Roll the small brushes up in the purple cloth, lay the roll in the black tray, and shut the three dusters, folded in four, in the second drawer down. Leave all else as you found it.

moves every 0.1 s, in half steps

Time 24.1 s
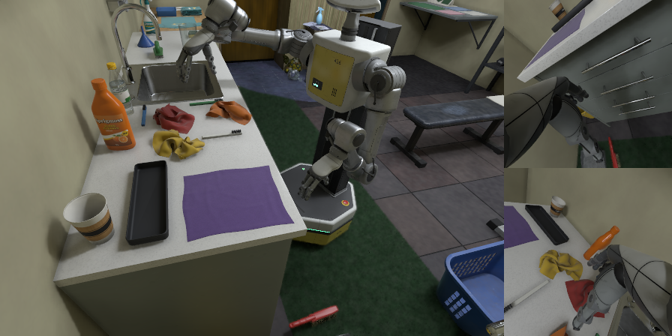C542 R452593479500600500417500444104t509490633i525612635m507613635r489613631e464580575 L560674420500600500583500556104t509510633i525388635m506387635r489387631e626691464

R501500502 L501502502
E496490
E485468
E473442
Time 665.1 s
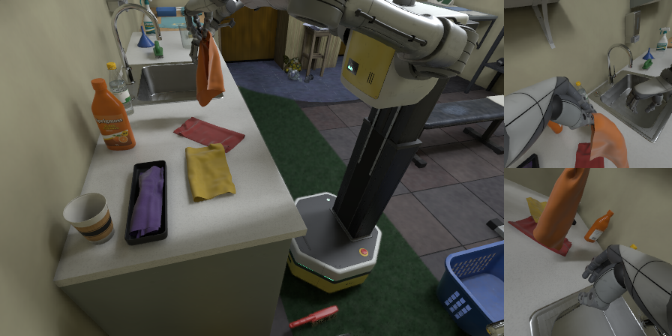C542 R447605542496600493442492419028t515528634i525572636m506573635r489573631e537535606 L456560489495593537598512484000t517456636i525443637m506446635r489449631e530518387

Lt503475490
L504502499500500500500t503475490
Lt503475490
L504500499t503475490
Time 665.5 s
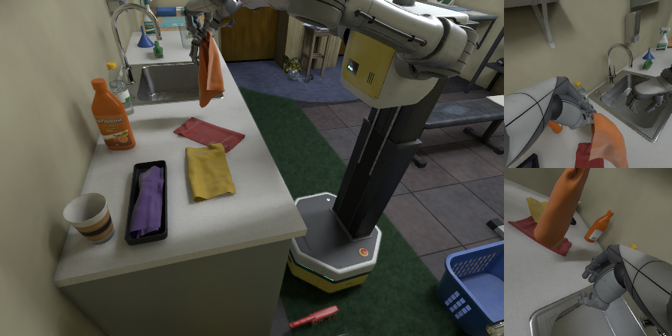C542 R447605542495600493442491419028t515528634i525572636m506573635r489573631e537535606 L456560489495593537598511484000t517456636i525443637m506446635r489449631e530518387

Lt503475490
Lt503475490
Lt503475490
Lt503475490
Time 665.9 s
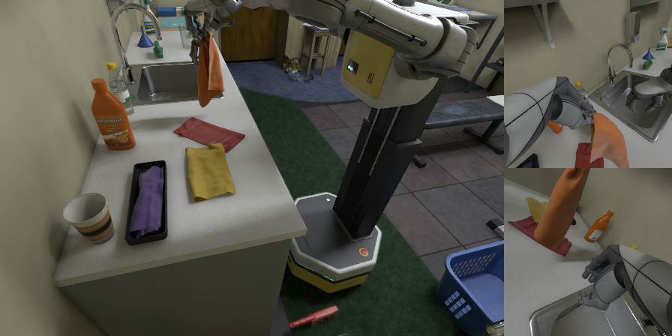C542 R447605542496600493442492419028t515528634i525572636m506573635r489573631e537535606 L456560489495593537598511484000t517456636i525443637m506446635r489449631e530518388

Lt503475490
Lt503475490
Lt503475490
Lt503475490
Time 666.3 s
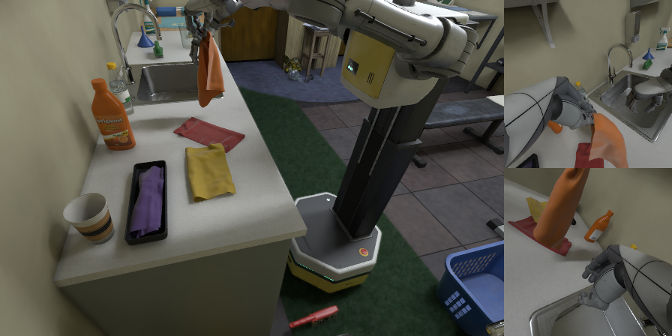C542 R447605542496600493442491419028t515528634i525572636m506573635r489573631e537535606 L456560489495593537598511484000t517456636i525443637m506446635r489449631e530518388

Lt503475490
Lt503475490
Lt503475490
Lt503475490
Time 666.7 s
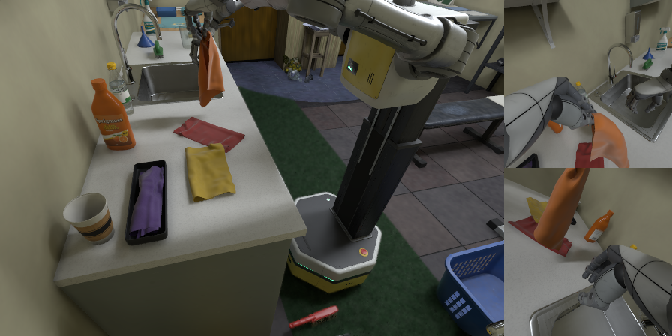C542 R447605542496600493442491419028t515528634i525572636m506573635r489573631e537535606 L456560489495593537598511484000t517456636i525443637m506446635r489449631e530518388

Lt503475490 B495495500
Lt503475490 B485486500
Lt503475490 B473475500
Lt503475490 B465467500
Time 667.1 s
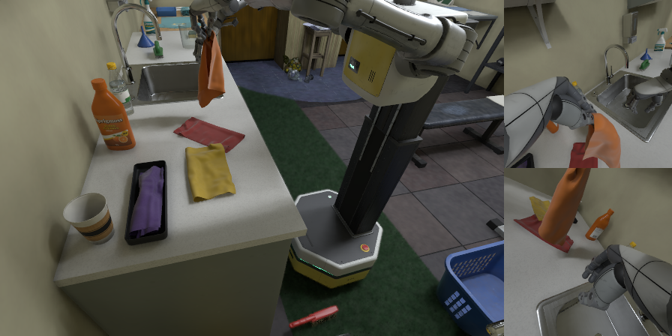C542 R451605550496600493442492419028t515528634i525572636m506573635r489573631e542534613 L460561496496592538598511484000t517456636i525443637m506446635r489449631e534517395

Lt503475490 B462464500
Lt503475490 B464466500
Lt503475490 B471473499
Lt503475490 B482483500
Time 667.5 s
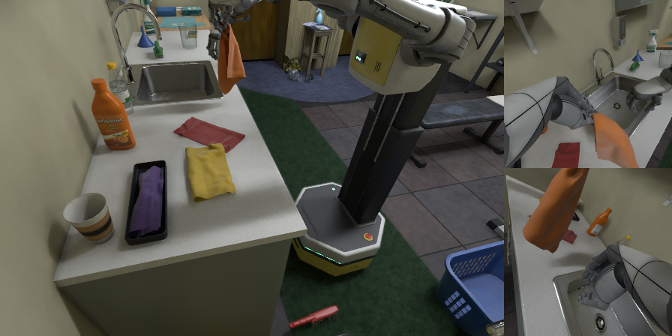C542 R462605569495600492442491419028t515528634i525572636m506573635r489573631e551535630 L471560516495593537598512484000t517456636i525443637m506446635r489449631e544518412

Lt503475490
Lt503475490
Lt503475490
Lt503475490
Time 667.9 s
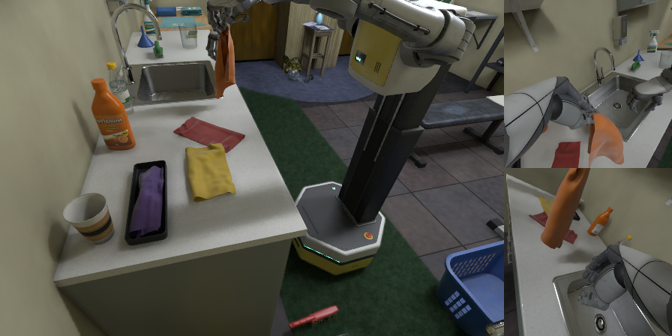C542 R461605567496600493443492419028t515528634i525572636m506573635r489573631e552535632 L470561513495592538598511485000t517456636i525443637m506446635r489449631e545518413

Lt503475490
Lt503475490
Lt503475490
Lt503475490
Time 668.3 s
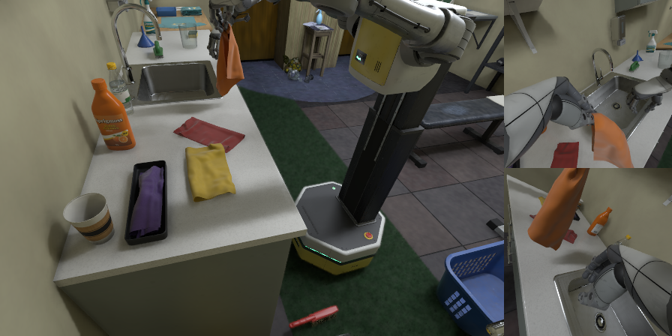C542 R462605569495600493442491419028t515528634i525572636m506573635r489573631e553535632 L471560515495593537598511484000t517456636i525443637m506446635r489449631e545518414

Lt503475490
Lt503475490
Lt503475490
Lt503475490
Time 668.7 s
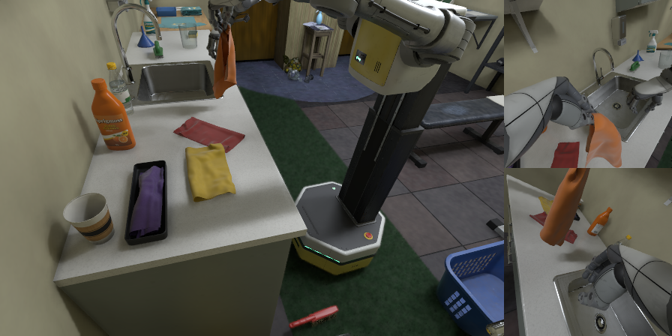C542 R462605568496600493442492419028t515528634i525572636m506573635r489573631e553535632 L471560514495593537598511484000t517456636i525443637m506446635r489449631e545518413

Lt503475490
Lt503475490
Lt503475490
Lt503475490
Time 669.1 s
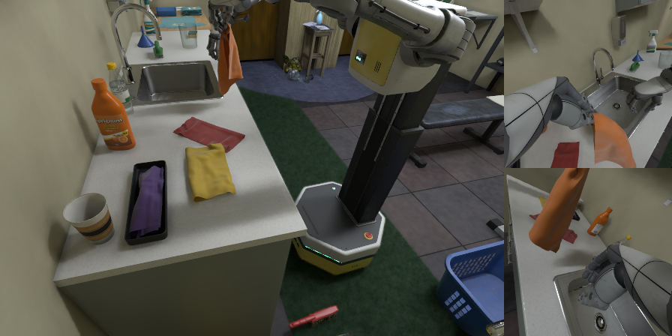C542 R462605568496600493442492419028t515528634i525572636m506573635r489573631e553535632 L471560514495593537598511484000t517456636i525443637m506446635r489449631e545518413

Lt503475490
Lt503475490
Lt503475490
Lt503475490
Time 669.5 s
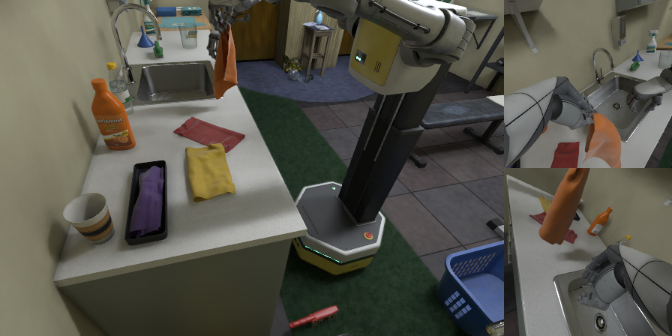C542 R462605568495600493442491419028t515528634i525572636m506573635r489573631e553535632 L471560515495593537598511484000t517456636i525443637m506446635r489449631e545518413

Lt503475490
Lt503475490
Lt503475490
Lt503475490
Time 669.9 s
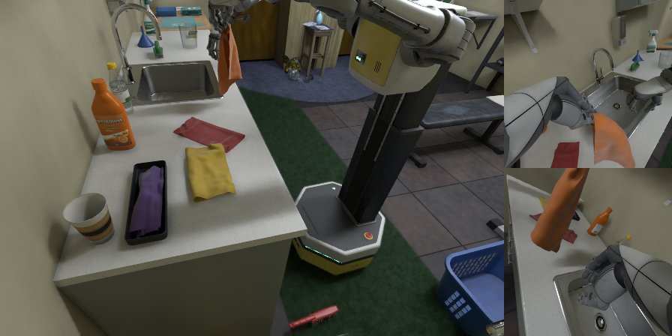C542 R462605568496600493442492419028t515528634i525572636m506573635r489573631e553535632 L471560515495593537598511484000t517456636i525443637m506446635r489449631e545518413

Lt503475490
Lt503475490
Lt503475490
Lt503475490
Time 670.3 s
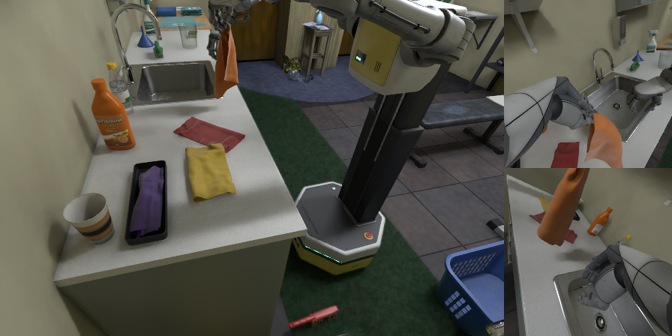C542 R462605568496600493442492419028t515528634i525572636m506573635r489573631e553535632 L471560515495593537598511484000t517456636i525443637m506446635r489449631e545518413

Lt503475490
Lt503475490
Lt503475490
Lt503475490
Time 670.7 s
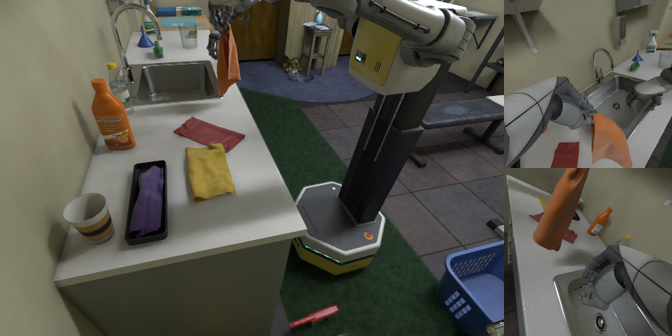C542 R462605568496600493442491419028t515528634i525572636m506573635r489573631e553535632 L471560515495593537598511484000t517456636i525443637m506446635r489449631e545518413

Lt503475490
Lt503475490
Lt503475490
Lt503475490
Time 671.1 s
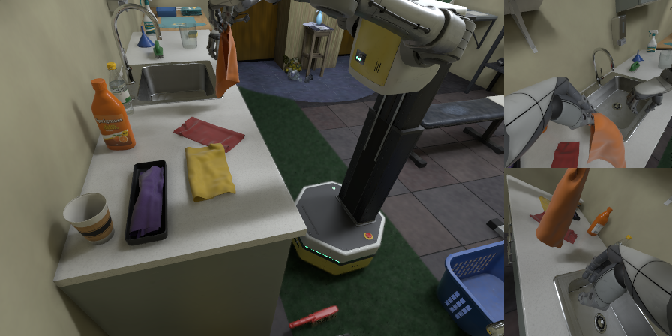C542 R462605568496600493442492419028t515528634i525572636m506573635r489573631e553535632 L471560515495593537598511484000t517456636i525443637m506446635r489449631e545518413

Lt503475490
Lt503475490
Lt503475490
Lt503475490
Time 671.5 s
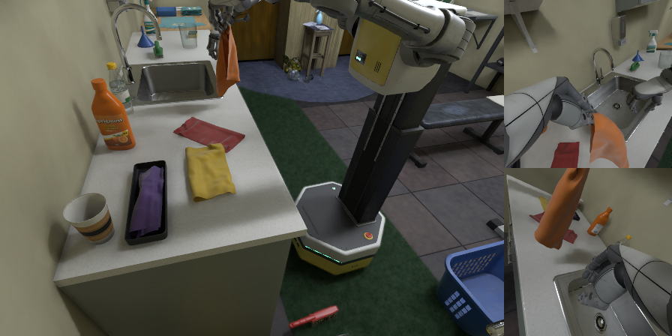C542 R462605568496600493442492419028t515528634i525572636m506573635r489573631e553535632 L471560515495593537598511484000t517456636i525443637m506446635r489449631e545518413

Lt503475490
Lt503475490
Lt503475490
Lt503475490
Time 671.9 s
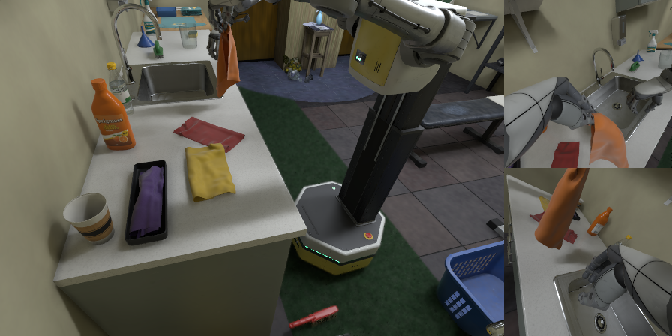C542 R462605568496600493442491419028t515528634i525572636m506573635r489573631e553535632 L471560515495593537598511484000t517456636i525443637m506446635r489449631e545518413

L502500490496496499500t503475490
L501498482490492498500t503475490
L501494474482488499500t503475490
L498492469476486497500t503475490
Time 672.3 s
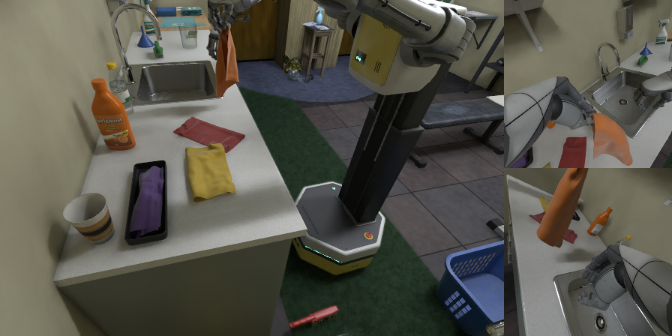C542 R462605568496600493442492419028t515528634i525572636m506573635r489573631e553535632 L470560510494596529599509490000t517456636i525443637m506446635r489449631e546514415

L498492467474484497500t503475490
L497494465474484495500t503475490
L495494462474482497500t503475490
L497492465474482497500t503475490
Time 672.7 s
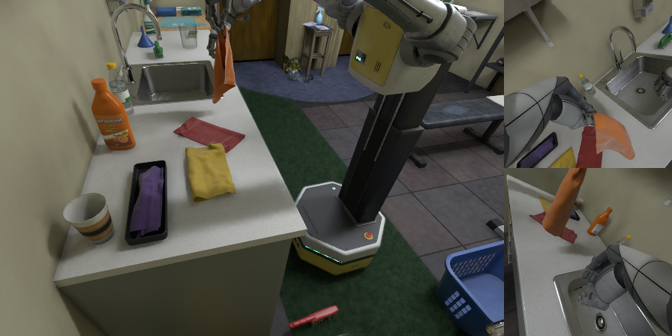C542 R462605568496600493442492419028t515528634i525572636m506573635r489573631e553535632 L469558502495599510600505501000t517456636i525443637m506446635r489449631e547508420

L497494465474482497500t503475490
L497494465474484497500t503475490
L497494465474484497500t503475490e506478544
L495494464474482497500t503475490e505480548
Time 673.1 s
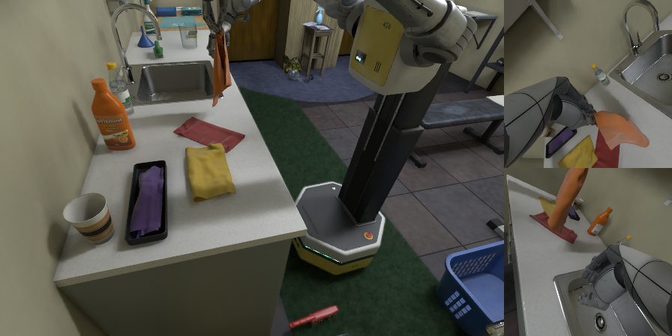C542 R462605568496600493442492419028t515528634i525572636m506573635r489573631e553535632 L467557495497600492599504512000t517456636i525443637m506446635r489449631e548503427

L495494464474482497500t503475490
L495496464474484495500t503475490
L497496465474484495500t503475490
L497496465476484497500t503475490
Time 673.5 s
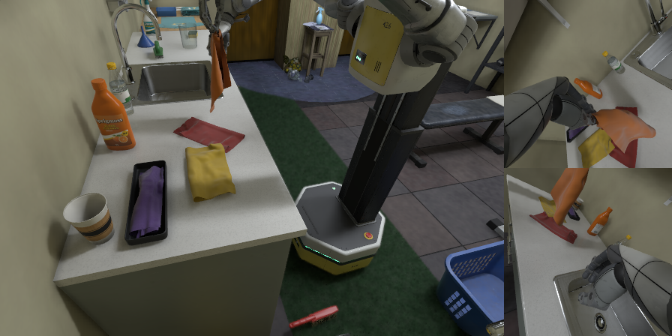C542 R462605568495600493442492419028t515528634i525572636m506573635r489573631e552535632 L466556487503597475597503523000t517456636i525443637m506446635r489449631e549501435

L497496471480486498500t503475490
L498498477484490499500t503475490
Lt503475490
L503500494t503475490
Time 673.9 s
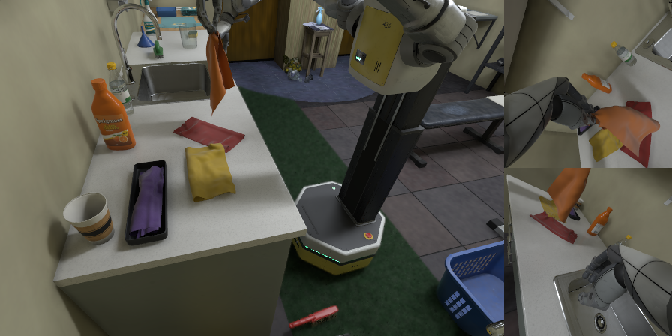C542 R462605568496600493442491419028t515528634i525572636m506573635r489573631e553535632 L465555483505594466596505529000t517456636i525443637m506447635r489449631e549501440

L505500497498500500500t503475490
Lt503475490
Lt503475490
Lt503475490
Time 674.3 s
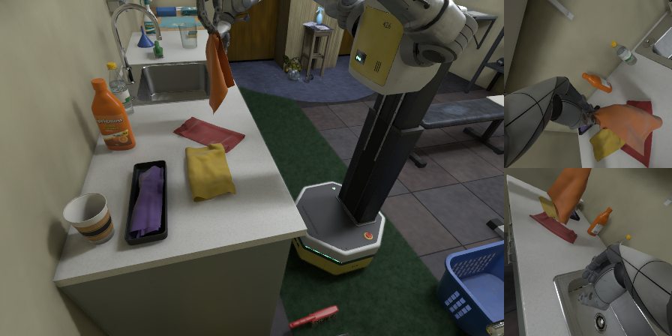C542 R462605568495600493442491419028t515528634i525572636m506573635r489573631e553535632 L465555483506594465596505529000t517456636i525443637m506447635r489449631e549501440

Lt503475490
Lt503475490
Lt503475490
Lt503475490
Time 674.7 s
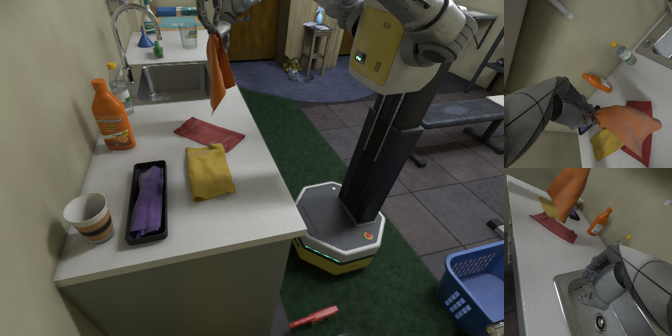C542 R462605568495600493442492419028t515528634i525572636m506573635r489573631e553535632 L465555483506594465596505529000t517456636i525443637m506447635r489449631e549501440

Lt503475490
Lt503475490
Lt503475490
Lt503475490
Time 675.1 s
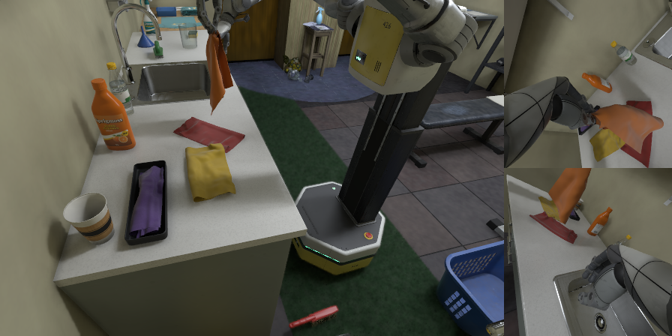C542 R462605568496600493442491419028t515528634i525572636m506573635r489573631e553535632 L465555483506594465596505529000t517456636i525443637m506447635r489449631e549501440

Lt503475490
Lt503475490
Lt503475490
Lt503475490
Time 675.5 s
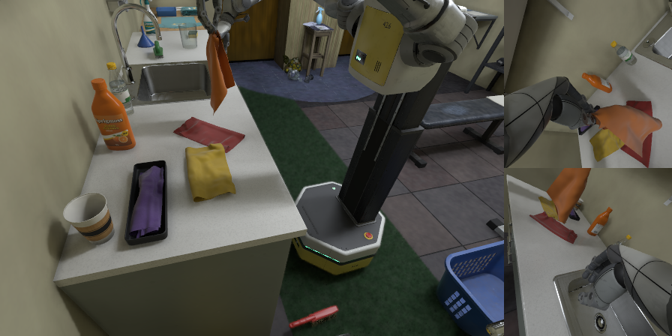C542 R462605568496600493442491419028t515528634i525572636m506573635r489573631e553535632 L465555483506594465596505529000t517456636i525443637m506447635r489449631e549501440

Lt503475490
Lt503475490
Lt503475490
Lt503475490
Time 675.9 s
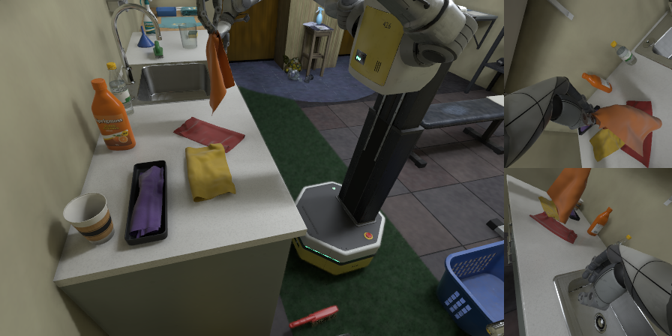C542 R462605568496600493442491419028t515528634i525572636m506573635r489573631e553535632 L465555483506594465596505529000t517456636i525443637m506447635r489449631e549501440

Lt503475490
Lt503475490
Lt503475490
Lt503475490
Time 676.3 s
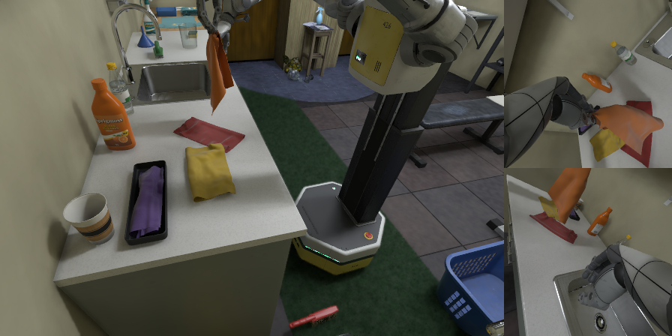C542 R462605568496600493442491419028t515528634i525572636m506573635r489573631e553535632 L465555483506594465596505529000t517456636i525443637m506447635r489449631e549501440

Lt503475490
Lt503475490
Lt503475490
Lt503475490
Lt503475490
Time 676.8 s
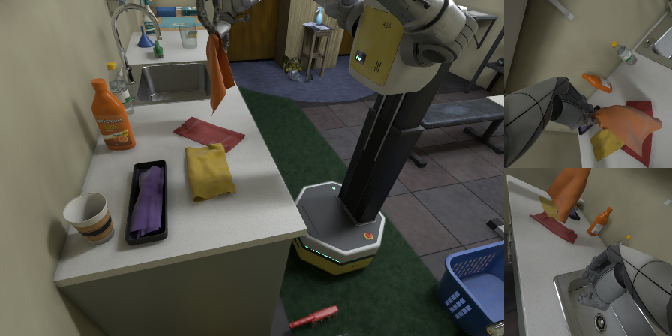C542 R462605568496600493442491419028t515528634i525572636m506573635r489573631e553535632 L465555483506594465596505529000t517456636i525443637m506447635r489449631e549501440

Lt503475490
Lt503475490
Lt503475490
Lt503475490
Lt503475490
Lt503475490
Lt503475490
Lt503475490
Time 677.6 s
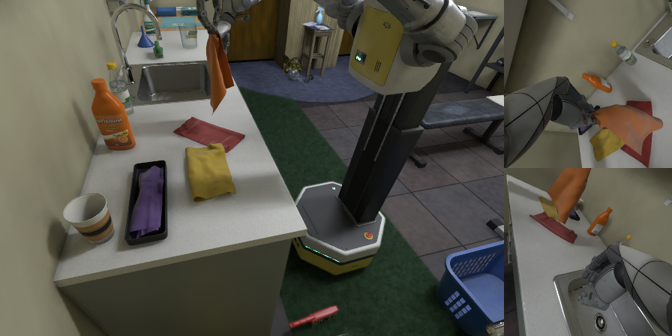C542 R462605568495600493442491419028t515528634i525572636m506573635r489573631e553535632 L465555483506594465596505529000t517456636i525443637m506447635r489449631e549501440

Lt503475490
Lt503475490
Lt503475490
Lt503475490
Lt503475490
Lt503475490
Lt503475490
R505500495498502500500t500498500i500502500m500502500r500502500 L503500496502498500500t503475490
R509498485496508497500 L503502494502496502500t503475490
R515498476493514495500t500499500r500502500 L502502490500494502500t503475490
R519496465489520492500 L500502488500490500500t503475490
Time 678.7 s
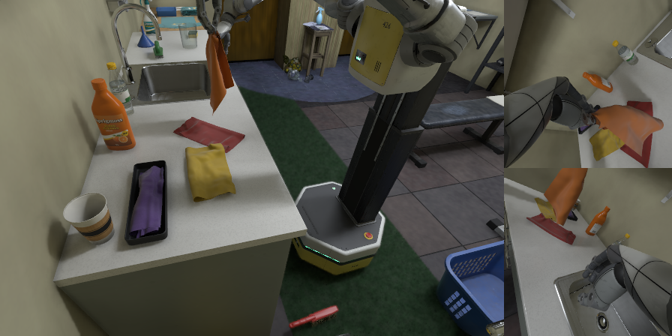C542 R463605566497599490438491422032t515526634i525574636m506575635r489575631e553534632 L465555482506594466595505531000t517456636i525443637m506447635r489449631e548501440

R522496459487526491500 L501502486502488500500t503475490
R522496457485528491500 L501504486502488500500t503475490
R522496457483526491500 L499502482502488502500t503475490
R522496457483526491500 L499502484502488502500t503475490
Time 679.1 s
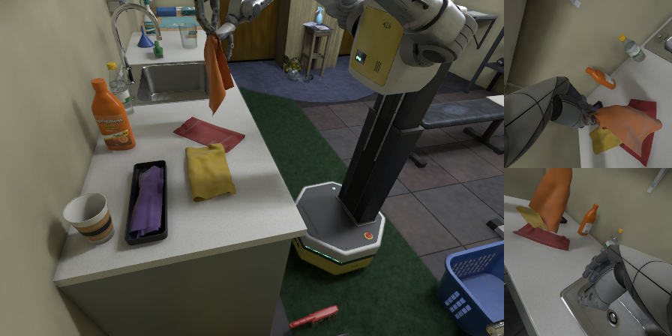C542 R467604557502598480424488436032t515527634i525574636m506575635r489575631e554534633 L464556479508594468592505539000t517456636i525443637m506447635r489449631e548502441

R524496458486526489500 L499502484502488502500t503475490
R525496456486528489500 L501504486502486500500t503475490
R525496456485528491500 L501504484502486500500t503475490
R525496456483526491500 L501504484500488502500t503475490
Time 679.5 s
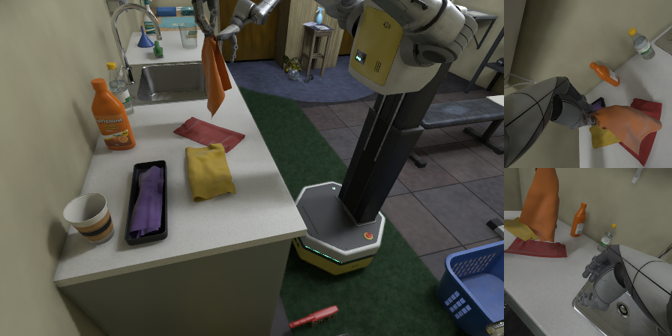C542 R472603548504595470412489454032t515527634i525574636m506575635r489575631e555535634 L463556476511595470588505548000t517456636i525443637m506447635r489449631e547504441

R525496456483526491500 L499502484500488502500t503475490
R525498456484526489500 L499502485502488500500t503475490e499506518
R524498458486528489500 L501502486502488500500t503475490
R524498458486528489500 L501502486502488502500t503475490
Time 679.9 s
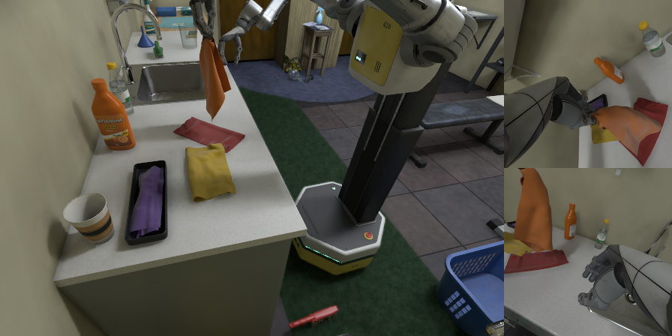C542 R476602539504591459404492472032t515527634i525574636m506575635r489575631e554539634 L463557474513595472583505555000t517456636i525443637m506447635r489449631e547504443

R524498458485526491500 L501502484502488502500t503475490
R525498456483526491500 L499504484502488502500t503475490
R523498455483526491500 L499502484502488502500t503475490
R521500455485526495500e476528487 L501504486500488500500t503475490
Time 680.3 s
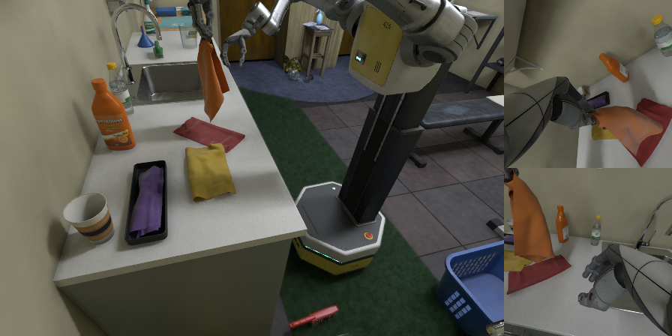C542 R480601530501586449400497492032t515527634i525574636m506575635r489575631e551544633 L462557471514596474578505563000t517456636i525443637m506447635r489449631e546506443

R519502453485526501500 L503502486500490500500t503475490
R517504452485528505500 L502504488502492502500t503475490
R516504450485528505500 L502502488502492502500t503475490
R516504450484526507500 L502502488502492500500t503475490
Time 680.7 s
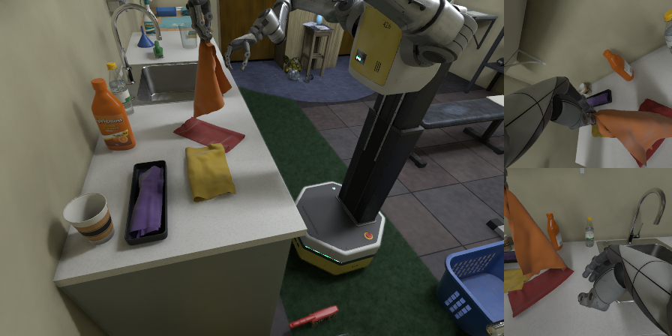C542 R483601520489580441401495513032t515527634i525574636m506575635r489575631e545555630 L461557469515596476573506568000t517456636i525443637m506447635r489449631e546507443

R514504450486526508500 L502502488500492500500t503475490
R516504450486528508500 L502504490500492502500t503475490
R514504448484528507500 L502504490502490502500t503475490
R514506448484528507500e452576434 L502502488502490502500t503475490
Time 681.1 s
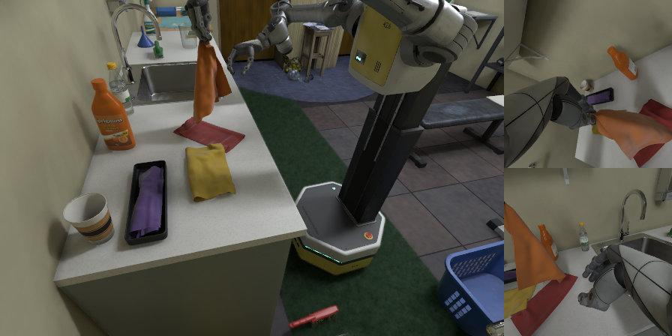C542 R485600510472572436406493533032t515527634i525574636m506575635r489575631e537572620 L461558467516596478569505572000t517456636i525443637m506447635r489449631e545508444

R516506448486528508500 L504502489502492502500t503475490
R516504448486528508500 L504502489502492502500t503475490
R514506446486526508500 L502502488502492500500t503475490
R514506446487526506500e473586399 L502502490500492500500t503475490
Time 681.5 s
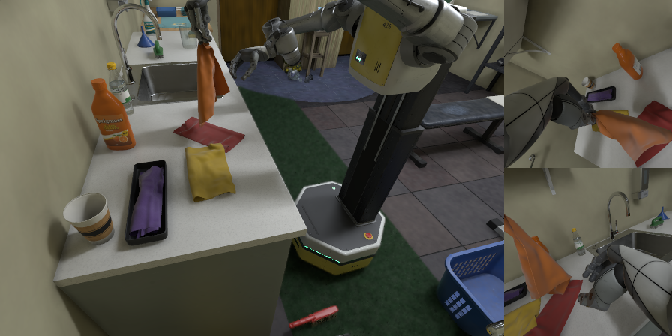C542 R487600500456563436415493552032t515527634i525574636m506575635r489575631e528589604 L461558465516597480564505577000t517456636i525443637m506447635r489449631e545509444

R514506448487528506500e486596391 L502502490500492502500t503475490
R514506448486528508500e493588389 L504502491502492502500t503475490
R514508446486528508500 L504502489502492502500t503475490
R514506446486528508500 L502502488502492500500t503475490
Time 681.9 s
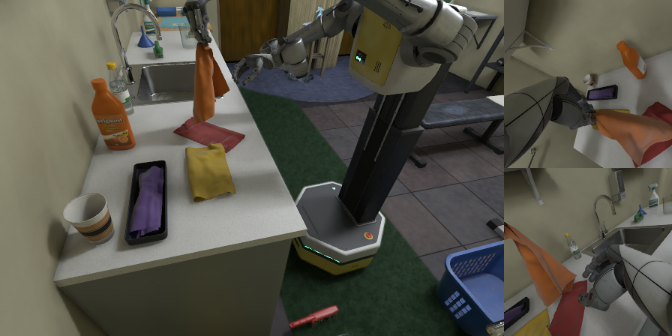C542 R488601490441554440427496568032t515527634i525574636m506575635r489575631e526607581 L460559463516597481559505580000t517456636i525443637m506447635r489449631e544510445

R514504446486524508500e510558396 L502504490500492500500t503475490
R513502456489518506500e550590398 L503504493500494502500t503475490
R509504475493514503500e571594418 L505502495500496502500t503475490
Re547554456 Lt503475490
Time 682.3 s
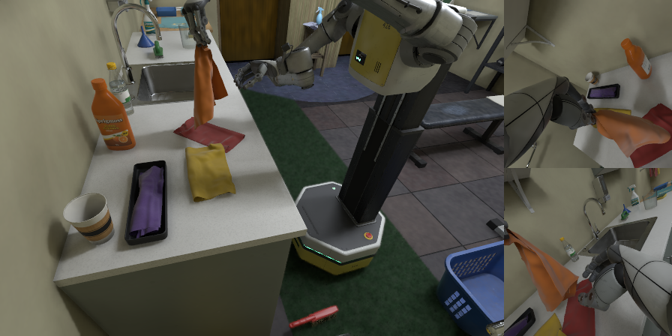C542 R490601482431547445438500578032t515527634i525574636m506575635r489575631e535623561 L460559462517597482556505583000t517456636i525443637m506447635r489449631e544511445

R502504498 Lt503475490
Lt503475490
Lt503475490
Lt503475490
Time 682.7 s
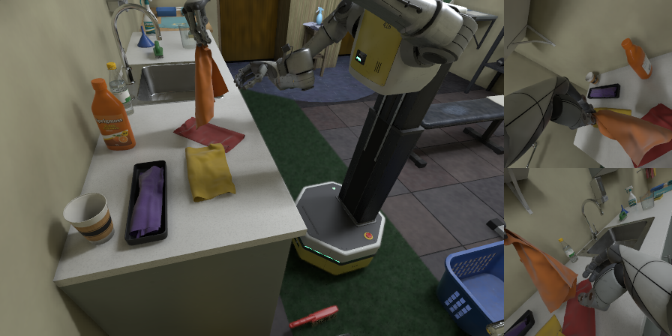C542 R490601482430547446439499579032t515527634i525574636m506575635r489575631e537625560 L460559462517597482556505583000t517456636i525443637m506447635r489449631e544511446

Lt503475490
R505500495 L507500495t503475490
Lt503475490
Lt503475490
